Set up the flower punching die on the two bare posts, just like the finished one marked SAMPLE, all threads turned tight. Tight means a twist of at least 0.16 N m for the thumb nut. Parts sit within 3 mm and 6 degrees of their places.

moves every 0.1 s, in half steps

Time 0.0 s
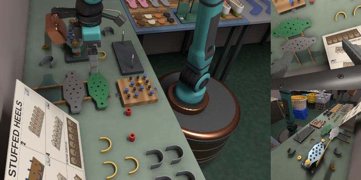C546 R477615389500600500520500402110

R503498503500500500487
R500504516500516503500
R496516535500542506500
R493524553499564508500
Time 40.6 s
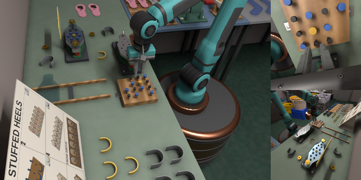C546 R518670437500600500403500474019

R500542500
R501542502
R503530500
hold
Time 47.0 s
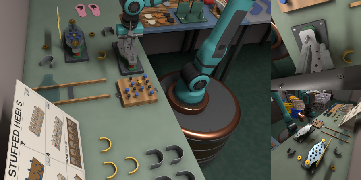C546 R506660460500600501403500474019

R523510361
R522526373
R519550399
R513574436
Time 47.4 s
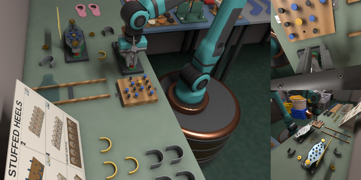C546 R509663439500600501403500474019

R507582468
R504576489
R503556497
R503532500
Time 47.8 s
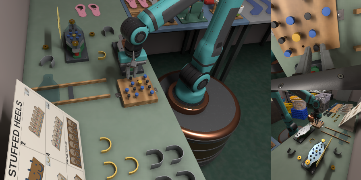C546 R510676435500600500403500474019

R501512502
hold
hold
hold
R501498502501500502490
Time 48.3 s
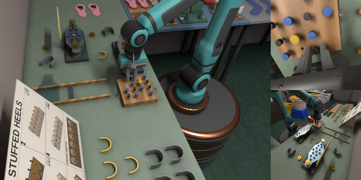C546 R510677435500600500403500474019

hold
hold
R503498500500500500500
R503482500
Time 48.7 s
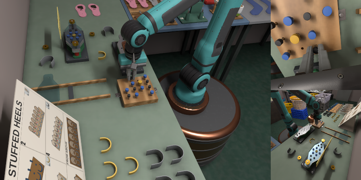C546 R510677435500600500403500474011

R503452500500500500497
R501416502
R501388504
R496380520
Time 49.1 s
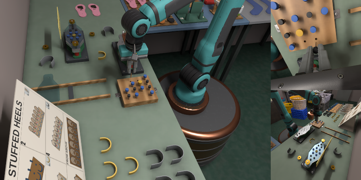C546 R510664435500600500403500474011

R491388545
R486410576
R481442604
R478470622
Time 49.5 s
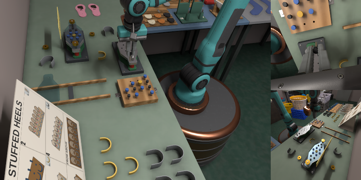C546 R507651448500600500403500474011

R476488631
R476496634
R474500633
R474500633
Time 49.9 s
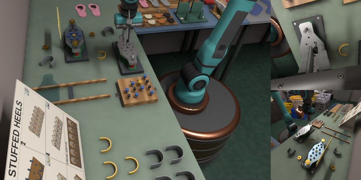C546 R503650469500600499403500474011

R474500633
R474504633
R475514627
R481530606
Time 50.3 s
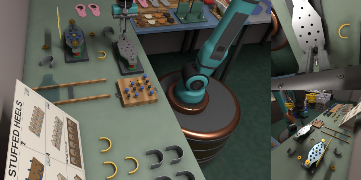C546 R499651490500600499403500474011

R488548571
R496550538
hold
R501516504
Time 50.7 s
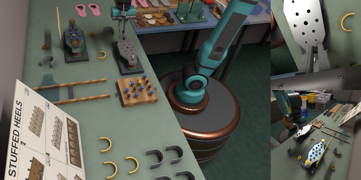C546 R498658497500600500403500474011

R501504502
hold
hold
R501512502
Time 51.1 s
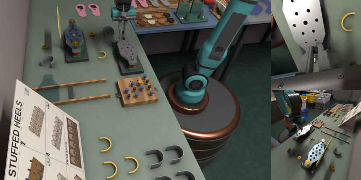C546 R498658497500600500403500474011

R503522500
R503528500
R503528500
R503536500
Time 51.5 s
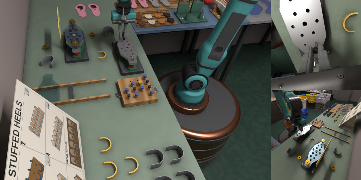C546 R498663497500600500403500474011

R500544500
R500544500
R502538499
R503524500
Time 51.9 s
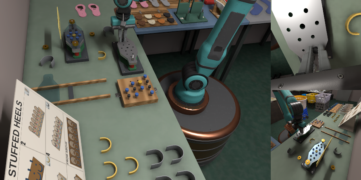C546 R498670497500600500403500474011

hold
hold
hold
R503500500500500500508
hold
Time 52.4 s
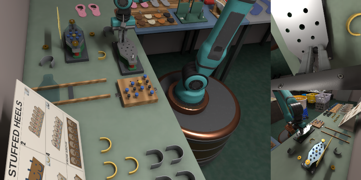C546 R498671497500600500403500474014

hold
hold
R502480499
R502450499
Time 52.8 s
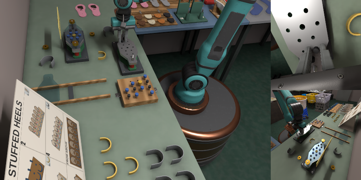C546 R498670497500600500403500474019

R511432480
R527434448
R542452414
R552472392
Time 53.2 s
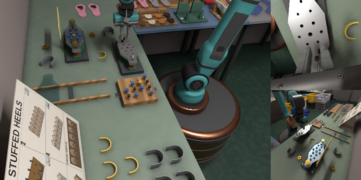C546 R502660488500600501403500474019

R557488382
R560496380
R560498380
R560498377
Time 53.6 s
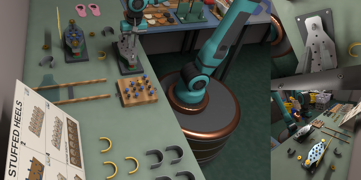C546 R511660468500600501403500474019

R560498377
R560500377
R560500377
R560502377
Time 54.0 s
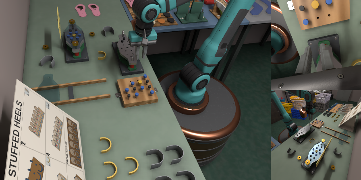C546 R520659448499600501403500474019

R557514385
R549534400
R537558426
R523576456
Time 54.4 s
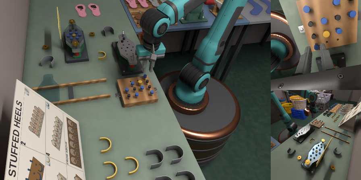C546 R527665433500600501403500474019

R511578480
R505570493
R502550499
R503528500
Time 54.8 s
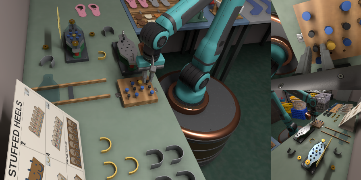C546 R528676431500600500403500474019

hold
hold
hold
hold
R501498502500500500490
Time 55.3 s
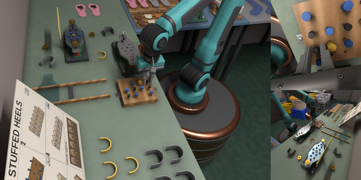C546 R528677431500600500403500474019

hold
hold
hold
R501480502
R500446500500500500497
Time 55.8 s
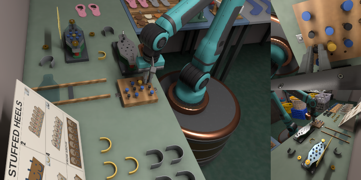C546 R528677431500600500403500474011

R500408503
R498380507
R492376528
R481388558
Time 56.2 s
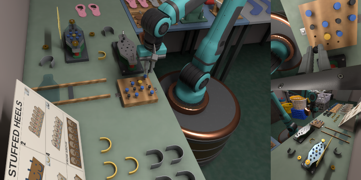C546 R528660433500600500403500474011

R470418591
R460452616
R455478631
R453492638
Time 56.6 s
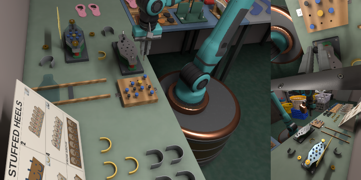C546 R522650449500600499403500474011

R454498640
R452500641
R452500641
R452500641
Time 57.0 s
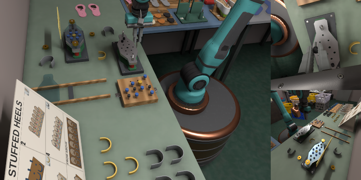C546 R514650472500600499403500474011

R453504638
R454510637
R460526616
R474548583
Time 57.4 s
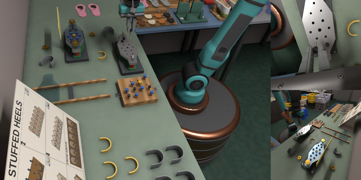C546 R506651493500600499403500474011

R487552546
R497538521
hold
hold
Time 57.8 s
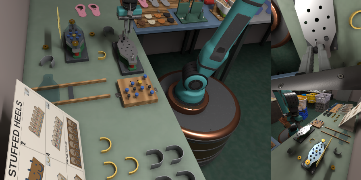C546 R505658499500600500403500474011

hold
hold
R500510500
R500522500
R500528500
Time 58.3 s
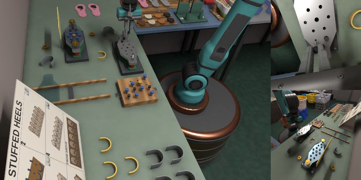C546 R504660499500600500403500474011

R502530499
R503536500
R503544500
R503544500
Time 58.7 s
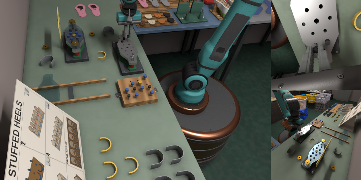C546 R504666499500600500403500474011

R503538500
R503522500
hold
hold
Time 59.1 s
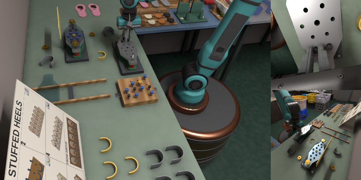C546 R505671499500600500403500474011

R501500502
hold
hold
R500500500500500500510
hold
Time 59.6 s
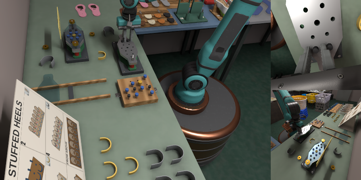C546 R504671499500600500403500474021

hold
R503498500
R503480500
R503450497
R510432478
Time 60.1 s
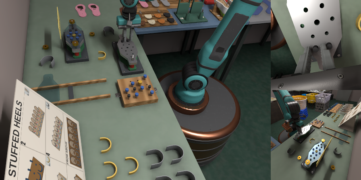C546 R505669499500600500403500474021

R523434444
R535454409
R544474386
R548488375
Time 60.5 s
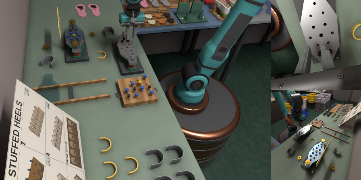C546 R509660487500600501403500474021

R550496370
R550498370
R550500370
R551500369
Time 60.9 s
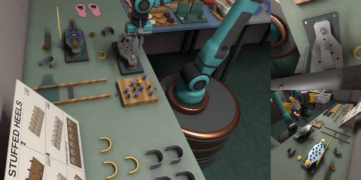C546 R516660466500600501403500474021

R551500369
R548510377
R542532393
R533556419
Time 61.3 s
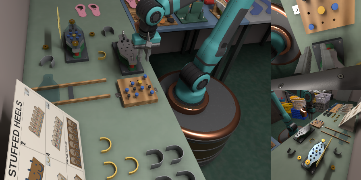C546 R524661446500600501403500474021

R521574451
R512578477
R505572493
R503554497
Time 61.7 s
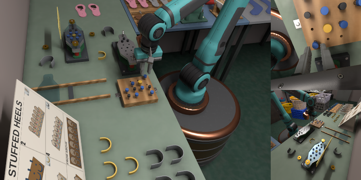C546 R526673440500600501403500474021

hold
hold
hold
hold
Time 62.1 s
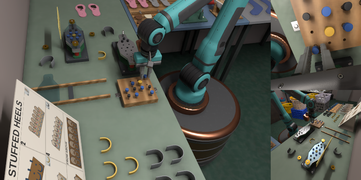C546 R526677439500600500403500474021

R501498502500500500490
hold
hold
hold
R503494500
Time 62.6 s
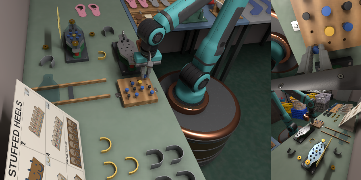C546 R526677440500600500403500474014

R503466500
R501430502
R498394504
R495376512
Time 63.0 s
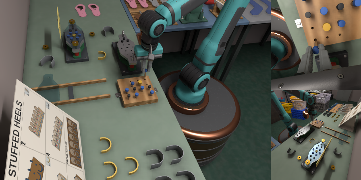C546 R526666440500600500403500474014

R483380536
R468400564
R452434594
R442464613
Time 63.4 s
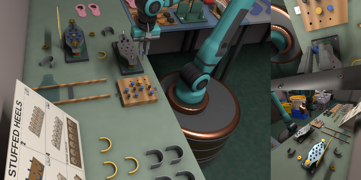C546 R520651450500600500404500474014

R437484623
R435494627
R435498630
R435500630
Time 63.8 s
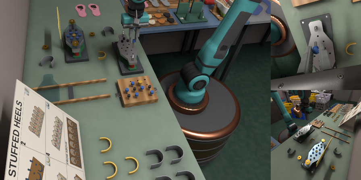C546 R510650470501600499404500474014

R436506629
R440514620
R455534592
R471550559
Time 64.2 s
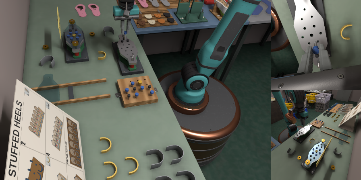C546 R500653488501600499403500474014

R488544529
hold
hold
hold
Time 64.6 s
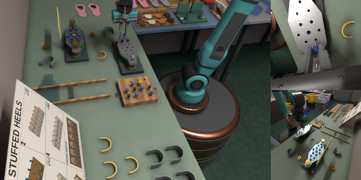C546 R499657490500600500403500474014

hold
R501512502
R500526500
R500532500
R500532500
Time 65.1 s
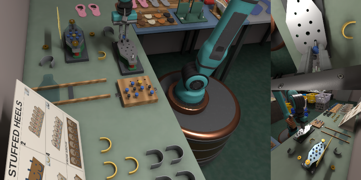C546 R499661490500600500403500474014

R503536500
R503542500
R504544502
R503540500
